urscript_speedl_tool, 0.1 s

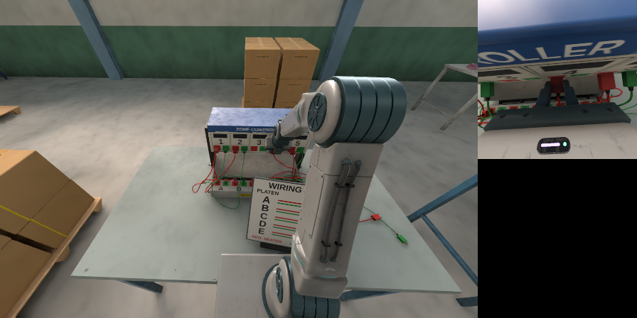R 174 534 599, 1 87 49, 100 0 -3, 24. Base. Camera 767, 0 70 71, 100 0 0

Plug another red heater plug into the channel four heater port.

speedl(in_tool([0.000, 0.000, 0.000, 0.00, 0.00, 0.00]), a=5)
rq_move(255)
set_base([0.000, 0.000, 0.00])
